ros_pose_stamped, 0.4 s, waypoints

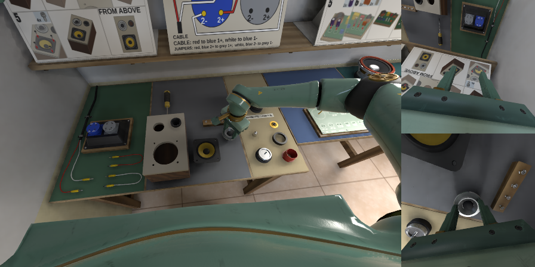R 454 -165 36, 1 -1 -100, 85 52 0, 45. L 578 422 473, 23 -11 -97, 3 99 -11, 53. Base. Head -5 59. Camera 126 -6 596, 51 -4 -86, -9 -100 0
right_pose: {position: {x: 0.4537, y: -0.1645, z: 0.0355}, orientation: {x: 0.488, y: 0.873, z: -0.001, w: 0.005}}
right_gripper: {position: 0.0449}
left_pose: {position: {x: 0.5780, y: 0.4215, z: 0.4732}, orientation: {x: 0.007, y: 0.991, z: -0.054, w: 0.119}}
left_gripper: {position: 0.0535}
base: {forward: 0.0000, left: 0.0000, turn_left: 0.000}
head: {pan: -0.085, tilt: 1.036}

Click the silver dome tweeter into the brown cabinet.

right_pose: {position: {x: 0.4543, y: -0.1442, z: 0.0804}, orientation: {x: 0.488, y: 0.873, z: -0.001, w: 0.004}}
right_gripper: {position: 0.0349}
left_pose: {position: {x: 0.5782, y: 0.4216, z: 0.4730}, orientation: {x: 0.007, y: 0.991, z: -0.054, w: 0.119}}
base: {forward: 0.0001, left: 0.0002, turn_left: 0.000}
